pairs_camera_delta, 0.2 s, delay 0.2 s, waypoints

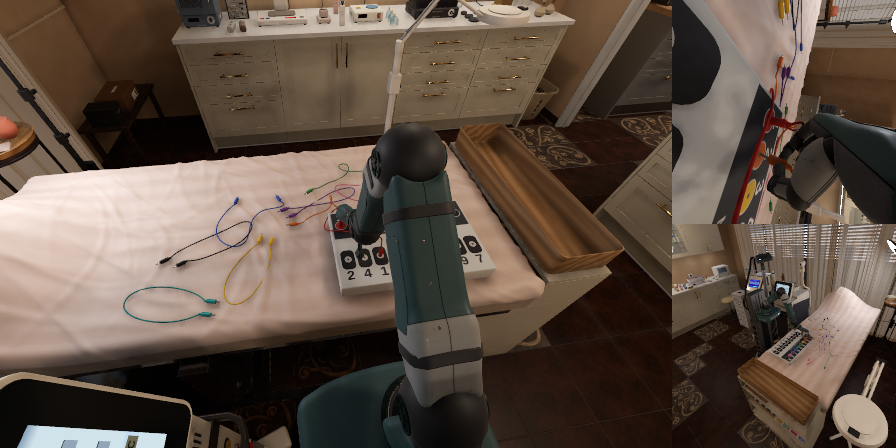R 69 -30 981, 44 -5 90, -82 -44 38, 2, tips 19 32 108, 19 53 110, 7 46 62. Base. Head -12 49. Camera 798, 0 -66 -75

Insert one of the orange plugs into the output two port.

position x=-2 y=+5 z=-2 rotation rx=-0.1 ry=-0.2 rz=-0.4 grip=-2 thumb thumb_x=-1 thumb_y=+4 thumb_z=-4 index index_x=+2 index_y=-10 index_z=-6 middle middle_x=+0 middle_y=+0 middle_z=+0 | base forward=+0 left=+0 turn_left=+0.0 | head pan=+0.0 tilt=-0.6
